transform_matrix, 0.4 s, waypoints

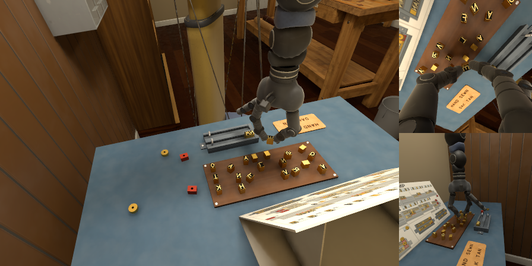R 334 -707 96, 0 0 -100, -93 38 0, 64, tips 0 -16 176, 15 15 178, -15 125 157. Base. Camera 353 -1179 528, -34 65 -68, 92 38 -10
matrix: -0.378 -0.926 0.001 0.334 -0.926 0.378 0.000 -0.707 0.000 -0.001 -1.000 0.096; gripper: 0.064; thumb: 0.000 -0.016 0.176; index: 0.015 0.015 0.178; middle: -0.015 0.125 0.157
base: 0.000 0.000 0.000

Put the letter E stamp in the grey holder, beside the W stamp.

matrix: -0.916 -0.400 0.001 0.271 -0.400 0.916 0.008 -0.680 -0.004 0.007 -1.000 0.093; gripper: 0.049; thumb: 0.000 -0.009 0.173; index: 0.015 0.002 0.173; middle: -0.015 0.127 0.155
base: 0.000 0.000 -0.001
